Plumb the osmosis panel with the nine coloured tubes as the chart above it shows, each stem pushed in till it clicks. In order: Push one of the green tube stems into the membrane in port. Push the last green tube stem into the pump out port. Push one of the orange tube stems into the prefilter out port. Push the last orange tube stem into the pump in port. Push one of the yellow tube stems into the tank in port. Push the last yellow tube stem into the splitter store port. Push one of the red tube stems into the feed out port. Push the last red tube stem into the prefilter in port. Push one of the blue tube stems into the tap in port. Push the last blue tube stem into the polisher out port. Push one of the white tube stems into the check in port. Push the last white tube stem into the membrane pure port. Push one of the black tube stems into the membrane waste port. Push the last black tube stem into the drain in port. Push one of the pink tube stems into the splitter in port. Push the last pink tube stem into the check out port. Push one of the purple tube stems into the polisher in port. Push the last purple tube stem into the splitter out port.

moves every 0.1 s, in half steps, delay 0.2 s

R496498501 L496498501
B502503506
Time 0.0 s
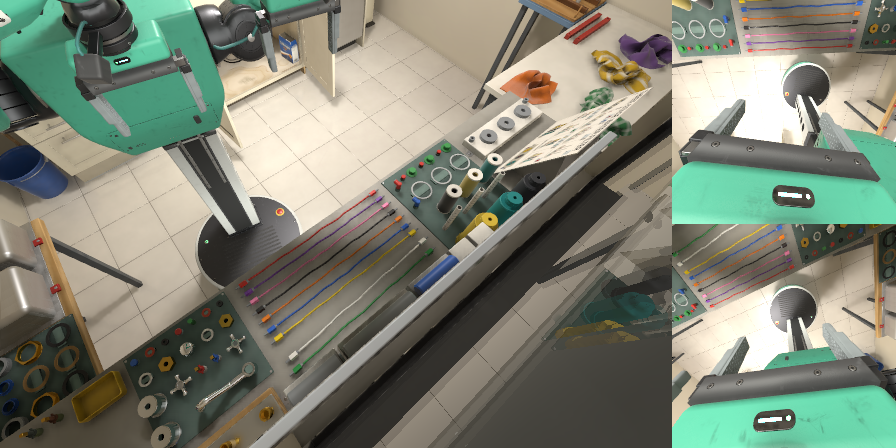C563 R430592344500600500410500457110e355552293 L485596385500600500410500457110e514548474

B507509520
B513518539
B517525552
B519528558
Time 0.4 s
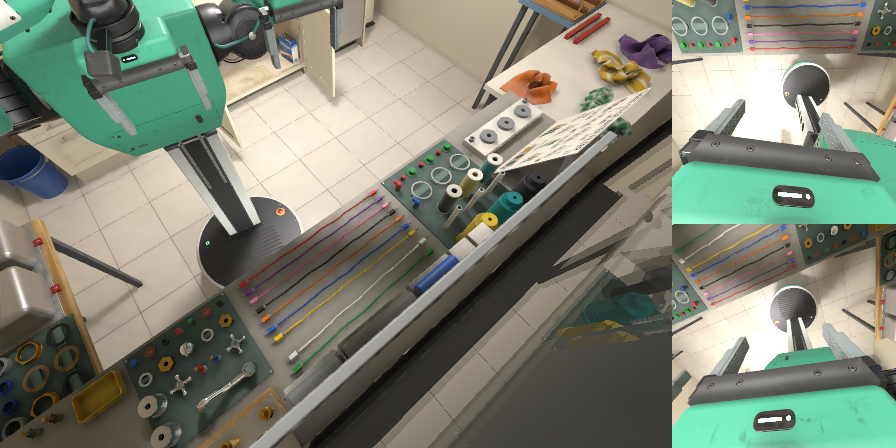C563 R434592345501600500411501454110e360552292 L487596388500600500412500453110e514548476

B518526555
B514521545
B509513528
hold
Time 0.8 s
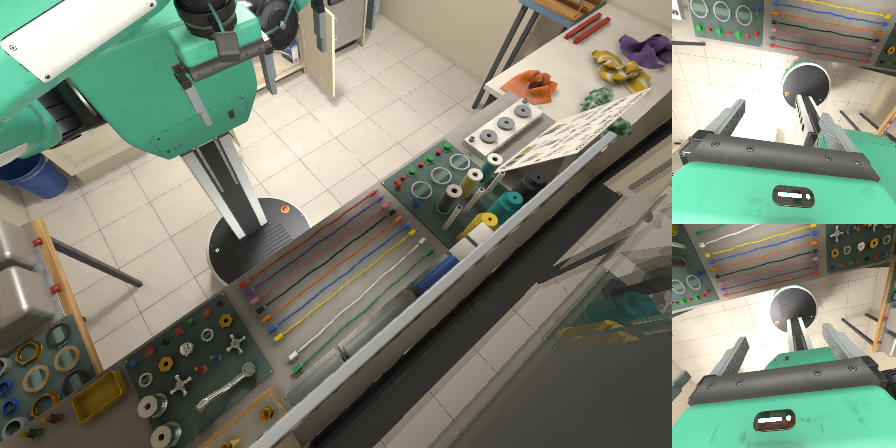C563 R462593353499600500420499440110e393552288 L507597404499600500420499440110e516548495

hold
hold
hold
hold
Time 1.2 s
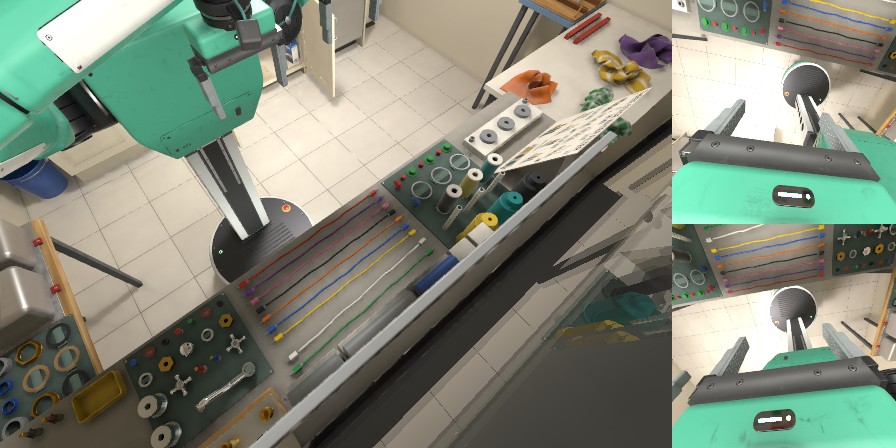C563 R463592355500600500422500437110e402552288 L507596408500600500422500437110e515547500

hold
hold
hold
hold
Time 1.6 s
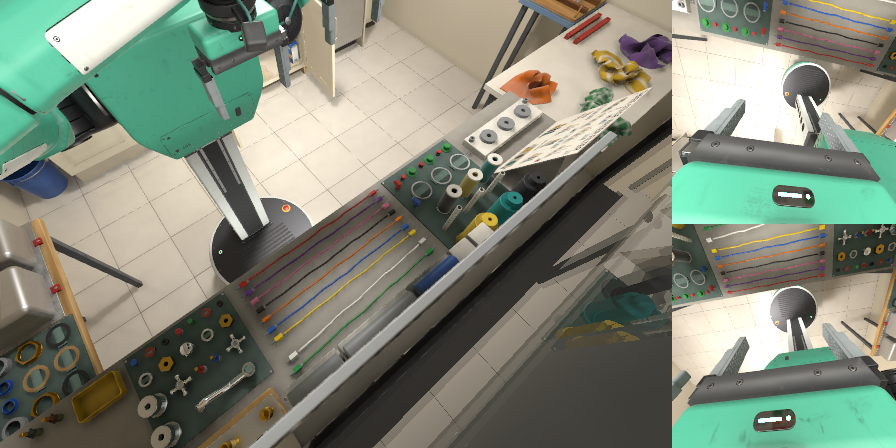C563 R465593355500600500422500437110e403552288 L509597408500600500422499437110e516548501

hold
hold
L501500504
L505500505498496500500
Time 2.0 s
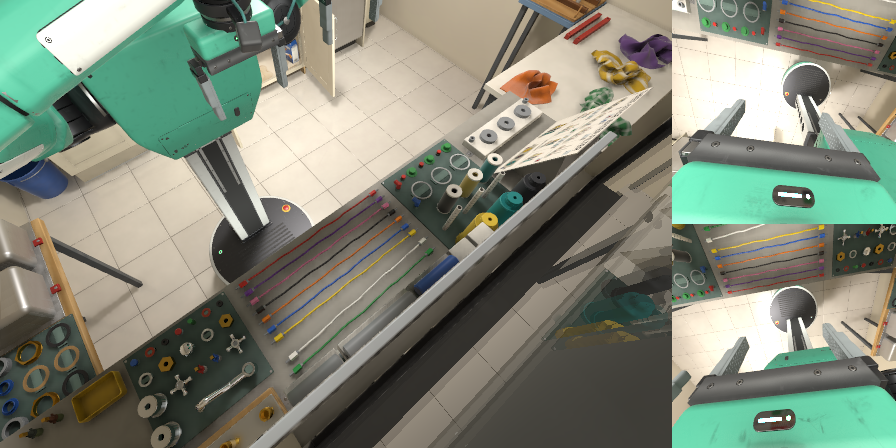C563 R464592355500600500422500437110e403552288 L508596408500600500422500437110e516548501

L510502506498492500500
L515506509498486500500
L523512511498482499500
L533516514496478499500
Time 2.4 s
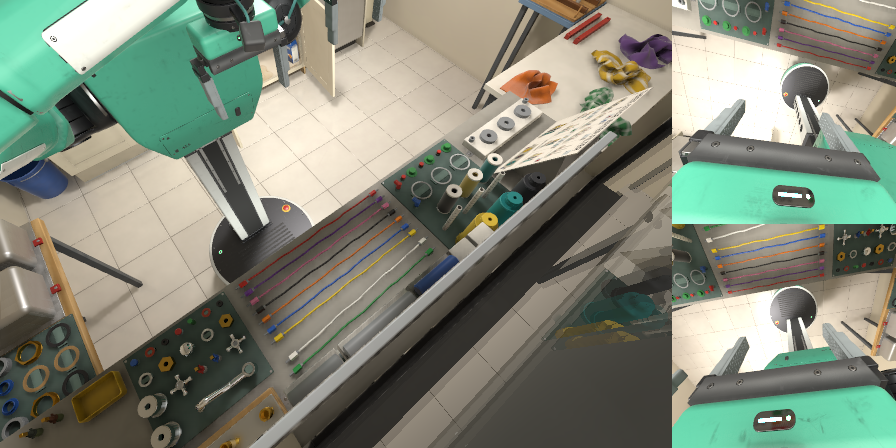C563 R464592355500600500422500437110e403552288 L510597409499600499425499434110e517550502

L537520517494474501500e510540522
L542526518494472501500
L544532520497470503500
L544540518497468503500e521560519
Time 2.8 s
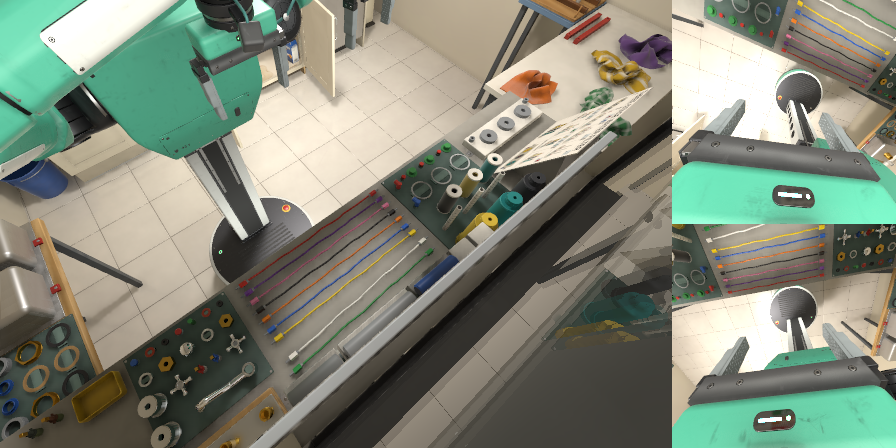C563 R464592355500600500422500437110e403552288 L518601412499600495438496422110e519557506

L545548515497466503500e525568516
L545554514499464504500e528570512
L542562510501464504500e532574504
L538568503501466504500e535580499
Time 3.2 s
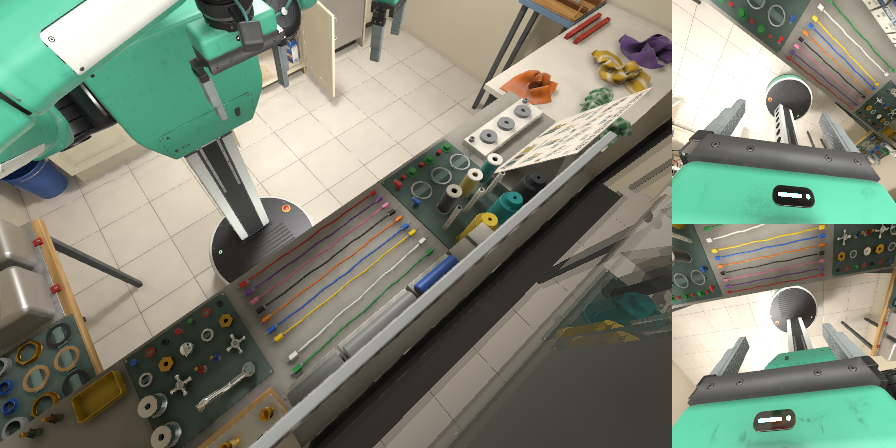C563 R464592355500600500422500437110e403552288 L528611415497600492458492410110e523570511

L534574496503468503500e539580490
L530576488505468503500e543580481
L524578480507470502500e547580472
L517580471506472500500e548578461
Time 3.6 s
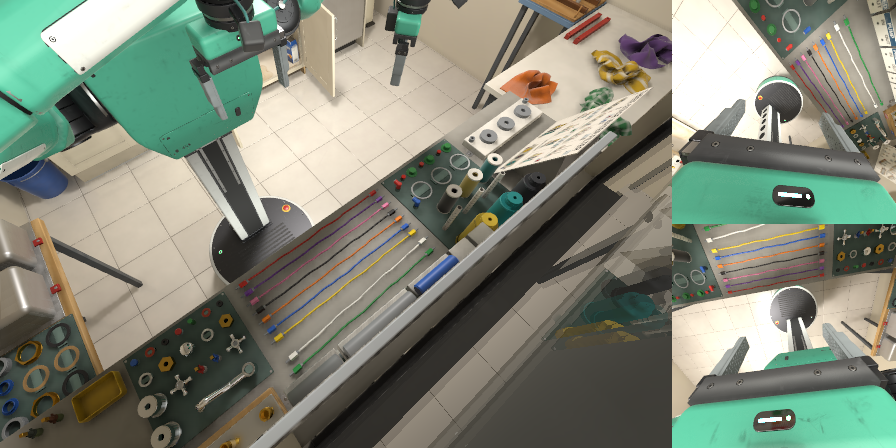C563 R464592355500600500422500437110e403552288 L537626416495600493483492402110e529586511

L512578464508476498500e550568452
L506572459511478493500
L501568454510480491500e550554436
Re502498500 L498564451510484489500e545542433
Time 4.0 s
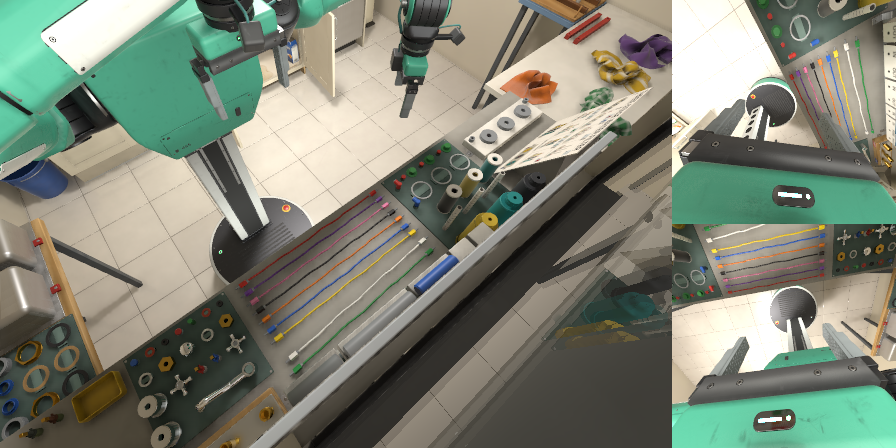C563 R464592355500600500422500437110e403552288 L541644409496600498503498400110e539602504

L498556451511486485500e544530427
L496550451510486481500e541522424
L494544452509488479500e537516427
L495536456507492478500e531506428
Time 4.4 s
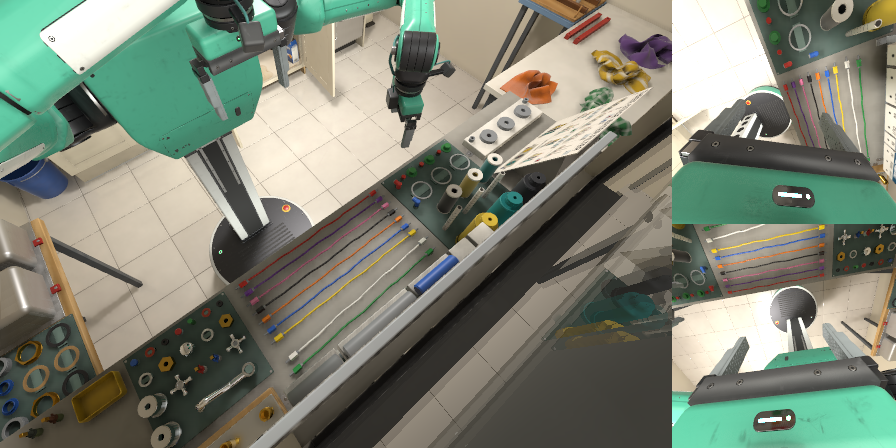C563 R464593355500600500422500437110e403552288 L542657399505600506515505401110e549611489

L498530459507492478500e528500431
L499524463504492476500e524490430
L500518467504494474500e521488437
L503512470502496477500e516484440
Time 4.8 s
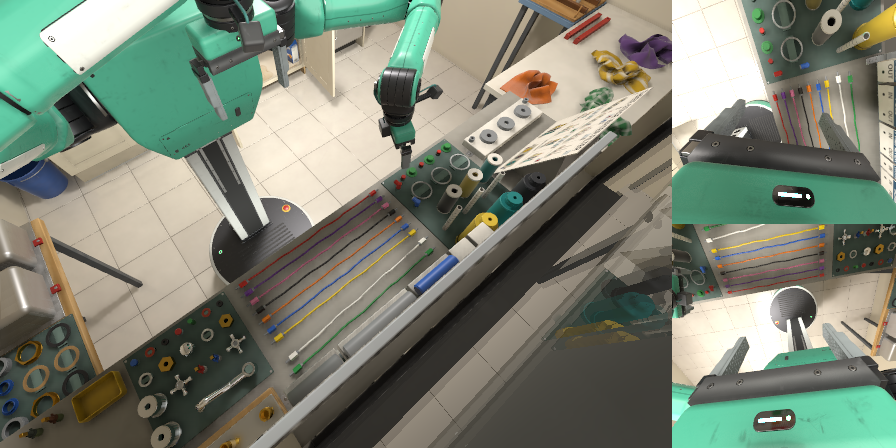C563 R464592355500600500422500437110e403552288 L542665389520597512523507403110e555613474

L504508474501496479500e512484448
Re504504499 L503506479501498479500e511482454
L502504483499498482500e509482461
L503500487500498484500e506486467
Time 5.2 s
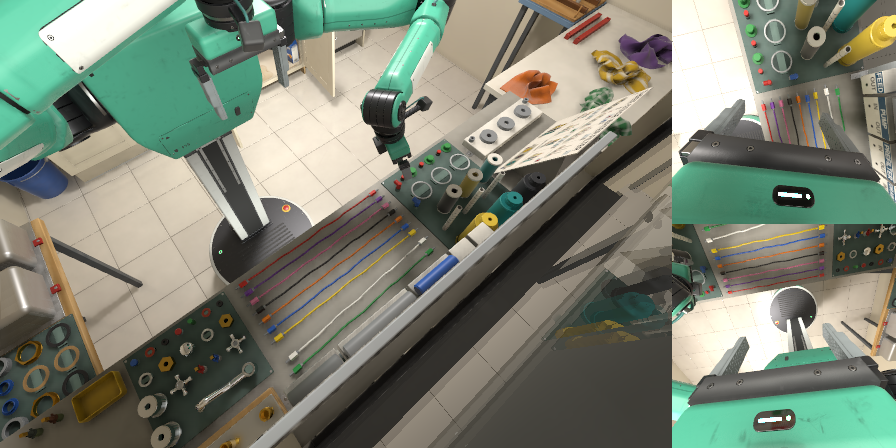C563 R464592355500600500422500437110e403551288 L543668383536592514527505404110e559610461

L503496489499498488500e506490474
L500498494500500492500e501492481
L499498496e501496489
L498498499500500498500e500498494
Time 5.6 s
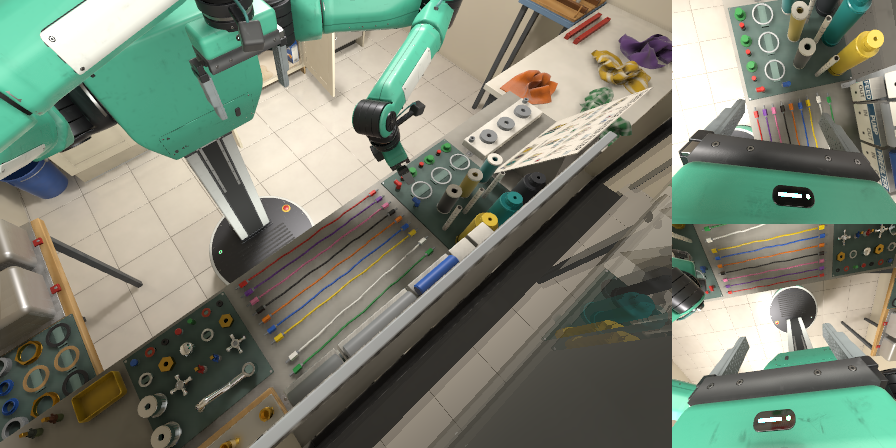C563 R464592355500600500422500437110e403552288 L544669380545588515529501404110e560606454

hold
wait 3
L494496501
hold
hold
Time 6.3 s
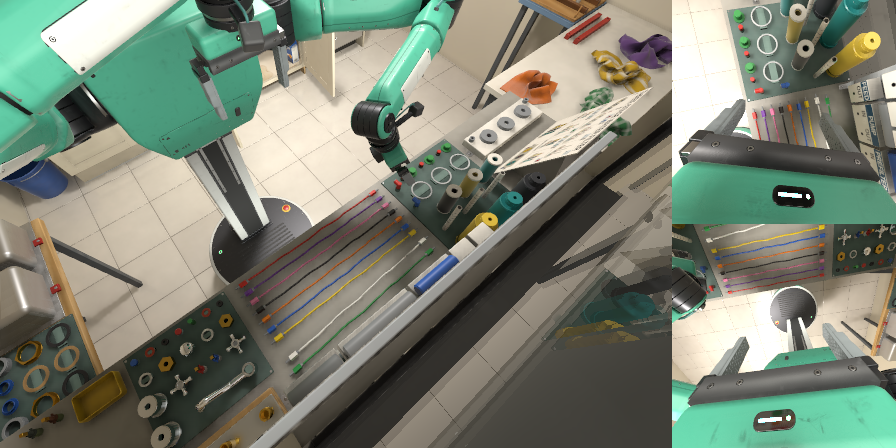C563 R464592355500600500422500437110e403552288 L544669380547587515529501404110e560606453

hold
R497526478496506499460 L502504493500500500460
R497554453493512498460 L509514485500500500460
R496574435491516496460 L513520478500500498460
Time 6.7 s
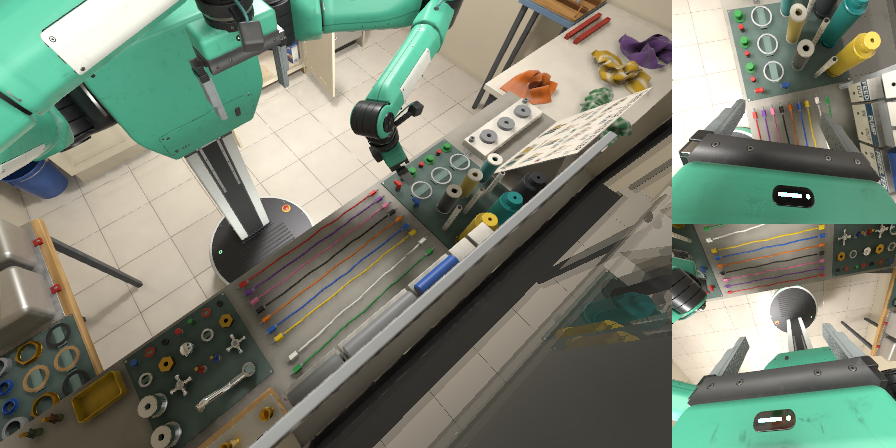C563 R464593355500600499422500438110e403552288 L544669380547587515529501404110e560606453

R498580428489518497460 L516522473500500498460
R498584428487518497463e479532472 L515522476500500500467
R497584431487518497500e477532473 L517522477
R497584433489518497500e479534474 L517522479
